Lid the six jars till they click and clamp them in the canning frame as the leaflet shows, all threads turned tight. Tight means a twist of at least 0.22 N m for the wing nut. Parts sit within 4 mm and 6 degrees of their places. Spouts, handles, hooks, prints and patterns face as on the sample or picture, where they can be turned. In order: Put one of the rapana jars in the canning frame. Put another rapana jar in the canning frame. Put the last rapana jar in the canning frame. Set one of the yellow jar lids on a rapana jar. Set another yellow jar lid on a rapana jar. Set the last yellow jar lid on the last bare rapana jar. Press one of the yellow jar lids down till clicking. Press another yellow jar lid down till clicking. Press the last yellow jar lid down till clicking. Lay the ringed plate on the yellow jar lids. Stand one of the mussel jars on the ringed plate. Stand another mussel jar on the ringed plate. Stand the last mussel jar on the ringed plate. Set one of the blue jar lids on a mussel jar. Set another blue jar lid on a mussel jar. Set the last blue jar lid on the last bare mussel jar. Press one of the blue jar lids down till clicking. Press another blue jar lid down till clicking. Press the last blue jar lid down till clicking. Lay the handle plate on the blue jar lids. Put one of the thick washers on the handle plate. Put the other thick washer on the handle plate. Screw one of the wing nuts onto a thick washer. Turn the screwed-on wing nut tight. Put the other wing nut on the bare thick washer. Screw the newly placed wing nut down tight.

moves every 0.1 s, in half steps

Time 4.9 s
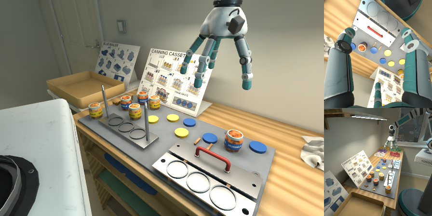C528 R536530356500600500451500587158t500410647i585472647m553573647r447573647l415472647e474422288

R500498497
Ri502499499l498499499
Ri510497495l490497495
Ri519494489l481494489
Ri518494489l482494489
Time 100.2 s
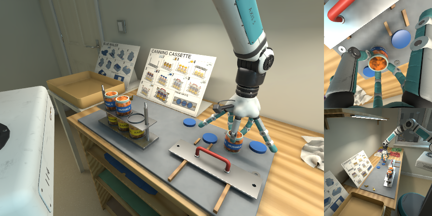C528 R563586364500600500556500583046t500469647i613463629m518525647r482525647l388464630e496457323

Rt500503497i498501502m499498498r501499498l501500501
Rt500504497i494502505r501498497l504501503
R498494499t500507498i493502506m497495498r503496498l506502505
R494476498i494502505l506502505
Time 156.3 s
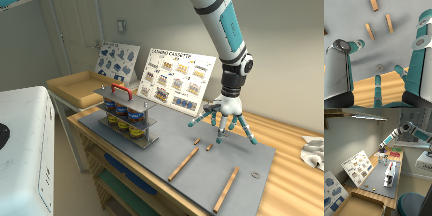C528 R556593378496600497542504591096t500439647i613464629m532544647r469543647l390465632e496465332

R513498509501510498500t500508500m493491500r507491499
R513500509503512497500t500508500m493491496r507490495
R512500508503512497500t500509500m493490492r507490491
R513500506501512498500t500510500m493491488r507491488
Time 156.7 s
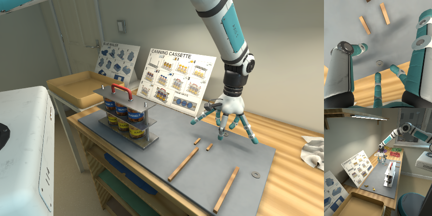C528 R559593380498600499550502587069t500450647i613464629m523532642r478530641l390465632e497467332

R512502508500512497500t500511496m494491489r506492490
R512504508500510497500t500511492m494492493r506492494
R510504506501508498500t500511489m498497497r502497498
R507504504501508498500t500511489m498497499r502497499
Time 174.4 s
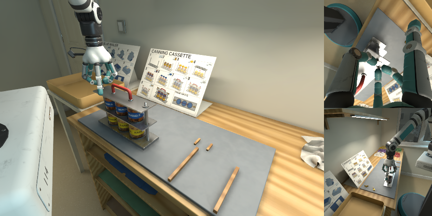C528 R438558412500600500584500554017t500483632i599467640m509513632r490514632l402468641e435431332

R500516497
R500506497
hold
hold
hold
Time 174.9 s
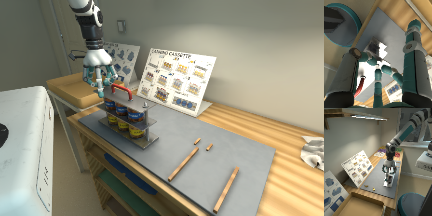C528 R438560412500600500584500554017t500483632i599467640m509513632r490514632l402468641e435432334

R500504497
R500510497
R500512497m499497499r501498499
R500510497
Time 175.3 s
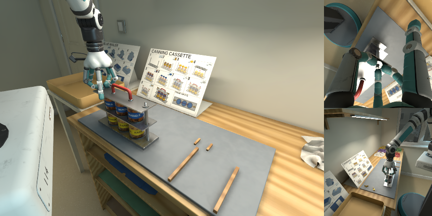C528 R438562412500600500584500554017t500483632i599467640m509513633r490514632l402468641e435433335

R500506497
hold
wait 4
R501500496
hold
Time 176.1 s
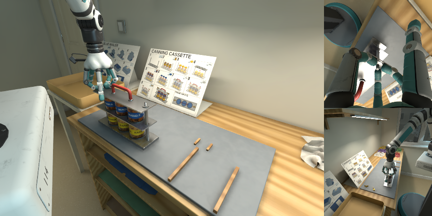C528 R438563412500600500584500554017t500483632i599467640m510513633r490513633l402468641e435433335

Rm497498498r502498499
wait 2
Rt500502499i501500499m499499499r501499499l498499499
Rt500499500i501500500m501500500r500499500l499500500
Rr500501500
Rm501501500r499501500
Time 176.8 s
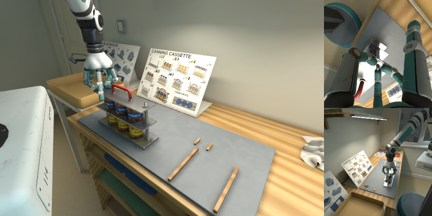C528 R438563412500600500584500554018t500483632i599468641m510513633r490513633l402468641e435433335

Rt500498500r499502500
Rm501502500l498499499
Rt500495500m504506500r497504500l497499498
Rt500494500i507498495m506509500r496506500l493498495
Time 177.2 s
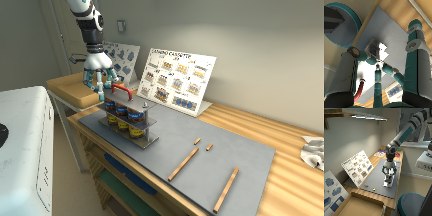C528 R438563412500600500584500554025t500479632i600467640m512516632r488516632l401468641e435433335

Ri510497492m504506500l493498495
Rl489497491
Rl492497493
Ri506498494m499500500l493498494
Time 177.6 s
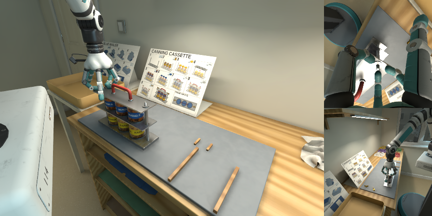C528 R438563412500600500584500554034t500475632i607465635m515520632r486520632l393465634e435433335

R500488497i507498494l494498494
R500474497l496499497
R500456497i503499498l496499496
R501438498i503499497
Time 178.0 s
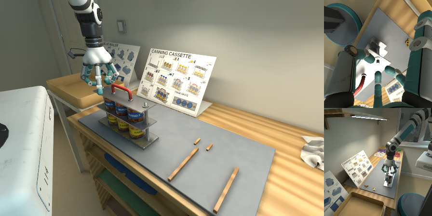C528 R438556412500600500584500554034t500475632i611464631m514520632r485520632l389464631e435431332

R501436498i501499499l498499498
R500452497
R498472499
hold
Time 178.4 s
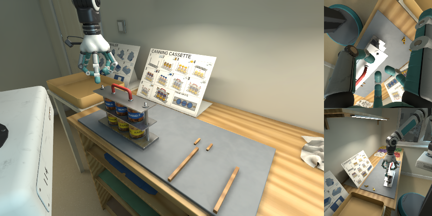C528 R438548412500600500584500554034t500475632i613463629m514520632r485520632l387463629e435428327

hold
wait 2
Rt500497503i499501501m502502503r498502503l501501501
Rt500484511i493503506m510513511r490513511l507503506
R500498497t500463517i483506512m524532517r477532517l517506512
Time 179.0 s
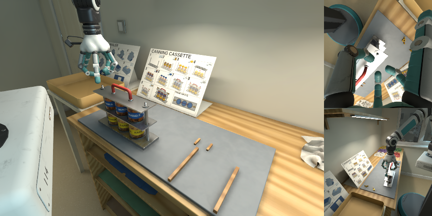C528 R438548412500600500584500554042t500471636i610464631m517523636r483523636l389464631e435428327

Rt500445512i477507515m533545512r467545512l523507515
Rt500453504i480506512m529540503r471540503l521506512
Rt500470497
Rl506502503
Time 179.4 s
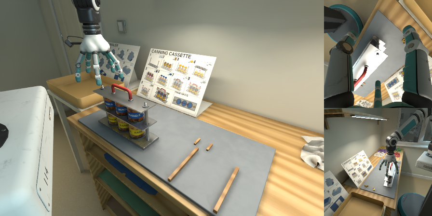C528 R438548412500600500584500554155t500414648i588471646m550569648r450569648l412471646e435428327

hold
Ri499501500
R500498500500498500500t500508500i496502500m498498500r502498500l504501500
R500496503500494500500t500512500i493502500m496495500r504495500l507502500
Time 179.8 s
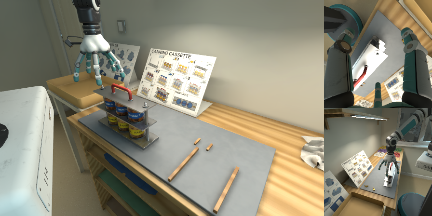C528 R438548412500600500584500554158t500412647i585473647m552572647r448572647l415472647e435428327

R501494508500488500500t500512500i491503500m494492500r506492500l509503500
R500494516500484500500t500508499i490503499m494491499r506492499l510503499
R500494521500480500500t500506499i490503499m494491499r506491499l510503499
R499494526500476500500t500504500i490503500m494492500r506492500l510503500
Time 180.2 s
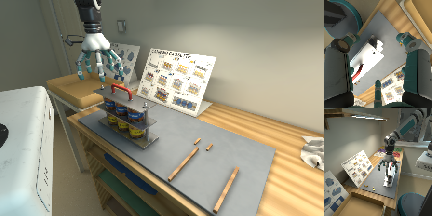C528 R438547416500600500577500564135t500425646i572476647m544561647r455561647l428476647e435429330

R500496531501470498500t500504500i490503500m494492500r506491500l510503500
R500502537501466498500t500505500i490503500m493491500r507491500l511504500
R502512538500464500500t500506500i489504500m493490500r507490500l511504500
R502524541500462500500t500508500i489504500m493490500r507491500l511504500
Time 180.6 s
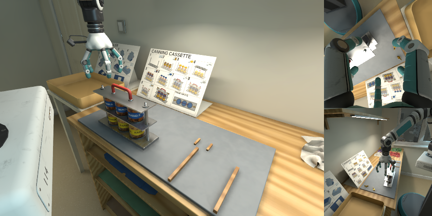C528 R438548424500600500559500581113t500431646i561480647m537551646r463551647l440480646e435434336

R502532541502462501500t500508500i489504500m493491500r507491500l511504500
R500536540502464501500t500508500i489504500m493491500r507490500l511504500
R500534540502464501500t500508500i489504500m493490500r507490500l511504500
R499534538501464498500t500509500i488504500m493490500r507490500l511504500
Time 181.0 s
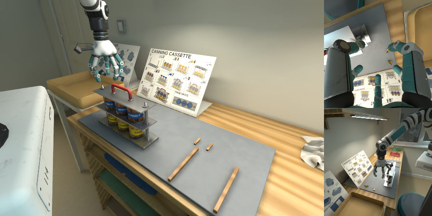C528 R438556434500600500534501594089t500441646i548485647m529540647r471540647l453485647e435441345

R500536537501464498500t500510500i488504500m493490500r507490500l512503500
R500536537502464501500t500510500i488503500m493491500r507490500l512503500
R500538534502468501500t500511500i489503500m493491500r507490500l512503500
R501542527501474498500t500511500i489503500m493490500r507490500l511504500
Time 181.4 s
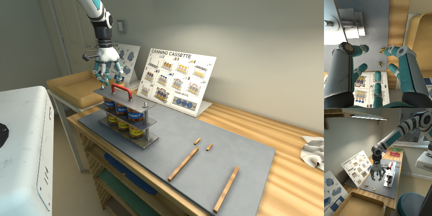C528 R438564442500600500508500600062t500454647i534489647m521529647r479529647l466489647e436450354

R500546518501480498500t500511500i490504500m494491500r504494500l510504500
R500550513502486501500t500511500i494502500m497496500r503496500l505502500
R499552510502490501500t500511500i496502500m498497500r502497500l504501500
R499550510501490498500t500511500
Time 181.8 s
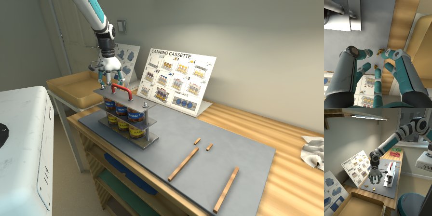C528 R439576446499600500496500600042t500467647i525492647m516522647r484522647l475492647e436459359

R499546507501490498500t500504498i491503496m494492496r506492496l509503496
R499540507500492500500t500501500i499500500m499499500r501499500l501500500
R499534504500492500500t500502500
R499528504t500505499i495501498m497496498r503496498l505502498
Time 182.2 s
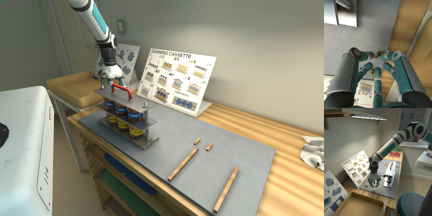C528 R439585449500600499489501599033t500472646i522493646m514519646r486519646l478493646e436466363

R499520502502496501500t500514494i483505490m489485490r511485490l517506490
R500512500t500501501i502499501m501502501r499502501l498500501
R501506498501498498500i507498503
hold
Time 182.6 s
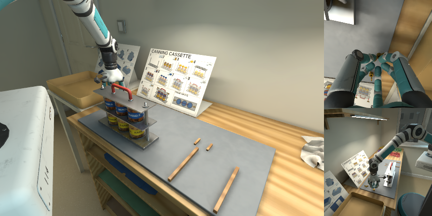C528 R439589449500600500487500599025t500478646i518494645m511516645r489516645l481494645e436468365

R498498499500500500500t500497501l495498502
hold
hold
R498518496
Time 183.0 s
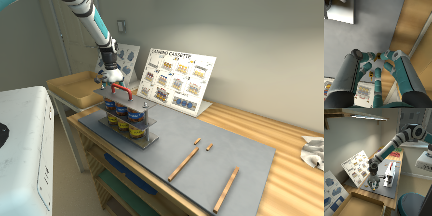C528 R439589450500600500487500599034t500475647i523493646m514520647r486520647l477492647e436469365

R498538496
R497544497
R498536499
R500520497
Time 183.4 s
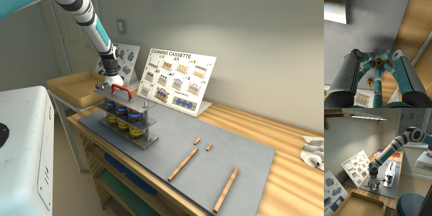C528 R438598450500600500487500599034t500475647i523493646m514520647r486520647l477492647e436474367

hold
R500498497
hold
Rt500502500i499500500m499498500r501498500l502501500
Rt500505500i496501500m497495500r503495500l505502500
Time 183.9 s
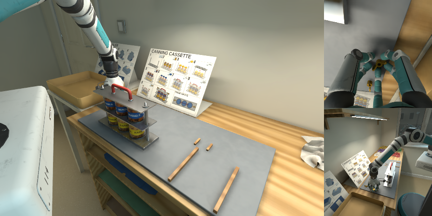C528 R438599449500600500487500599033t500475647i523493646m514520647r486520647l477492647e436475367

Rt500505500l505502500
Rt500505500i496501501m496495500r504495500l506502500
Rt500505500i496502500m496495499r504495499l506502499
Rt500505500i495502500m496495499r504495499l506502499
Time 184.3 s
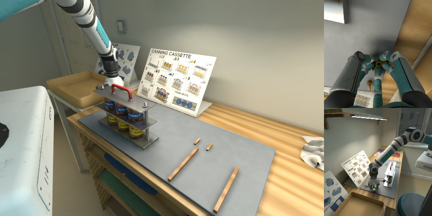C528 R438599450500600500487500599021t500482647i519493647m511515647r489515647l483494647e436475367

Rt500505500i494502499m500499499r504495499l506502499
Rt500505500i494502499r501499499l505502500
Rt500505500i494503499l505502500
Rt500505500i495503500l506503500
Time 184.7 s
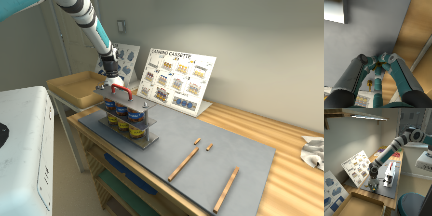C528 R438599449500600500487500599017t500487647i514494647m512516647r490515647l487495648e436475367

Rt500502499l507503499
Rt500500499i499501499l507503500
Rt500505497i493503496m496494497r504494497l507502495
Rt500508496i489504493m493491495r506490495l511504492
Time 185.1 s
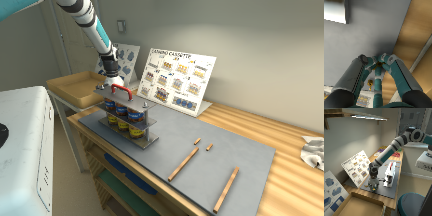C528 R439598449500600500487500599017t500488647i514495648m512516647r490515647l489496649e436475367

R497500497t500511495i485505491m491488493r508488493l514505489
R497482495502496501500t500509495
R499462489502486501500i487505492
R500436479500468500500m492488493r508489493
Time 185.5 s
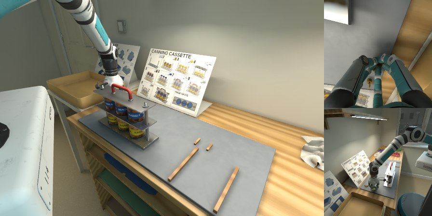C528 R438595449500600500482500598014t500490646i512495647m511515647r490514647l489497647e436471366

R500418466500452500500l514503492
R499402457500436500500
R500396450500424500500
R501396446498416499500
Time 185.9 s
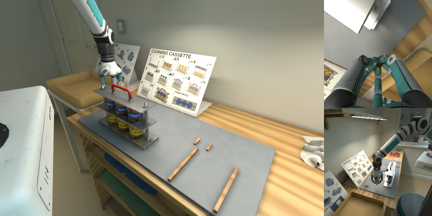C528 R438576440500600501440499580014t500490646i512496647m511515647r490514647l489497647e436454356

R500398445498414499500
R500414442498410499500
R501430440497406500500
R501448438499404502500
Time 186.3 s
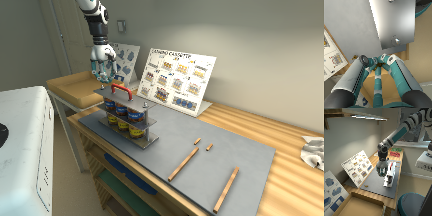C528 R439557428500600500403500524014t500490646i512496647m511515647r490514647l489497647e435438342

R499460439500404500500
R501474440498408499500
R500486448498416499500i488505493m491489492r509489492
R500498460500438500500
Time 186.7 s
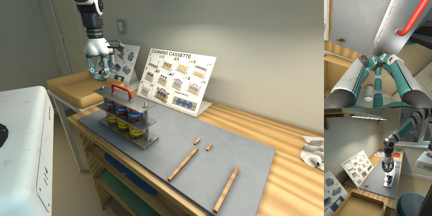C528 R439551416500600500410500457014t500490646i512496647m511515647r490514647l489497647e435430331

R501504474500462500500
R500504487499482502500
hold
hold
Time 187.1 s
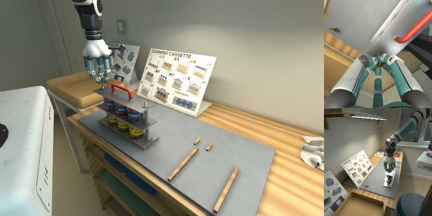C528 R439552413499600500419499442014t500490646i512495647m511515647r490514646l489497647e435429330

hold
R501508498501500498500
R501518498
R500520500
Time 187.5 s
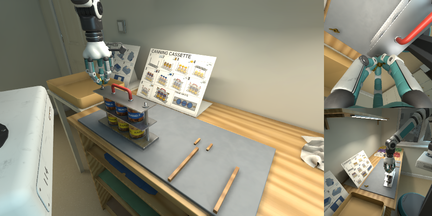C528 R439554413500600500419500442014t500490646i512495647m511515647r490514646l489497647e435430331

R500514500
R500508497
Rt500509495i489506493m492489493r507490494l514502492
R500506497
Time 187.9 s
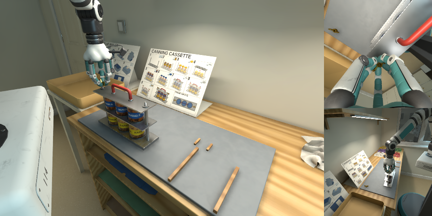C528 R439556413500600500419500442014t500490646i512495647m511515646r491513646l489497647e435431332

hold
hold
R504496498
R506492500
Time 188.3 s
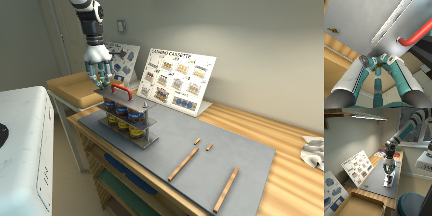C528 R439557413500600500419500442014t500490646i512496647m511516647r490514647l489497647e435431332

R503494500
R500496500
R499496502
R497496500
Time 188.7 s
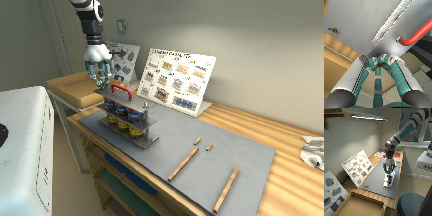C528 R439556413500600500419500442014t500491646i512496647m511516647r490514647l489497647e435431332

R495496496m493488493r509490493l514504492
R498496493
R499498492
R501498493
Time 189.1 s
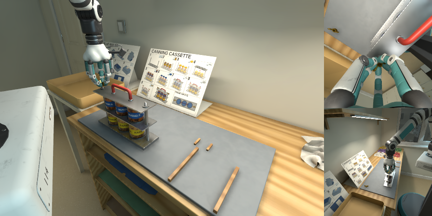C528 R439556413500600500419500442014t500491646i512496647m511515647r491514647l489497647e435431332

R504498493
hold
R505500494
R507500495
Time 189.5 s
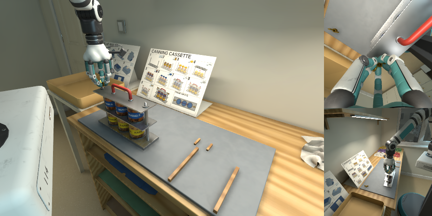C528 R439556413500600500419500442014t500491646i512496647m511515647r490514647l489497647e435430331

R506498500
hold
R501500498
R498502496
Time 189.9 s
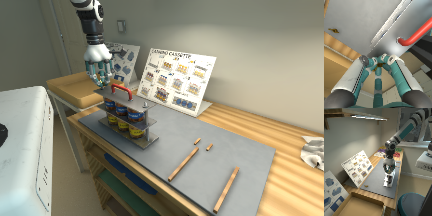C528 R439556413500600500419500442015t500491646i512496647m511516647r491514647l489498647e435431332

Ri490505494m492488493l515503491
hold
R501500496
hold
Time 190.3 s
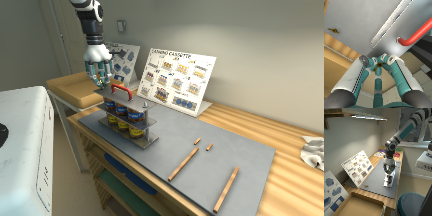C528 R439556413500600500419500442014t500491646i512496647m511516647r491514647l489498647e435431332

hold
R501502496
R501506496500504500500
R500504494500528500500
R502502494500556500500
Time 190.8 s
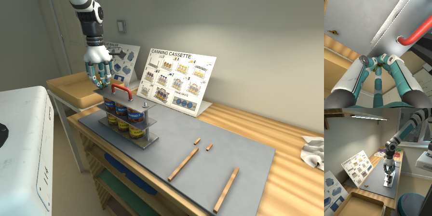C528 R439557413500600500414500449014t500491646i512496647m511515647r491515647l489498647e435431332

R502500491500580500500
R502500491498596499500
R501500490498604499500
R501500490500606500500t500509495i491506495m491489493r507488493l515503490
